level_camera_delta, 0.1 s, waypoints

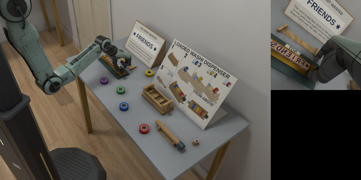R -75 947 1199, 0 100 0, 82 0 58, 20, tips 19 28 149, 20 81 150, 8 52 90, -13 48 80. Base. Camera 996, 1 69 73, 100 -1 0

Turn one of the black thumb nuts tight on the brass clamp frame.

R496501449501501498497t500503499i500499500m500501499r500500500 B501500500
